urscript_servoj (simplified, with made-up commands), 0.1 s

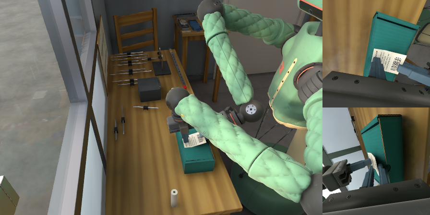R joints 115 -18 -106 109 -130 85 31, 515 420 869, 81 25 -53, -50 -16 -85, 14. L joints 114 76 -110 120 104 -95 -30, 587 440 861, -16 -5 -99, -95 -28 17, 0. Torso joints 464. Camera 549 1139 1601, 15 -76 -64, -98 -17 -2
right: servoj([2.0088, -0.3210, -1.8446, 1.9085, -2.2623, 1.4834, 0.5454])
right: rq_move(223)
left: servoj([1.9829, 1.3294, -1.9116, 2.1021, 1.8210, -1.6595, -0.5234])
left: rq_move(255)
set_torso([0.464])

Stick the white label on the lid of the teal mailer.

right: servoj([2.0088, -0.3207, -1.8432, 1.9081, -2.2600, 1.4828, 0.5437])
right: rq_move(220)
left: servoj([1.9784, 1.3284, -1.9147, 2.1008, 1.8191, -1.6540, -0.5243])
